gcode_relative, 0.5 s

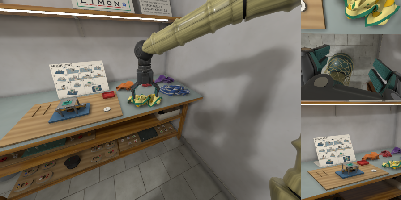R 633 -44 180, 0 0 -100, 0 -100 0, 112. Base. Head -7 32. Camera 137 -12 466, 84 -10 -54, -12 -99 0

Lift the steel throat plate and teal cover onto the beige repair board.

G91 G1 X-0.2 Y1.8 Z0.3
M100 (base) 47.1 4.2 10.5
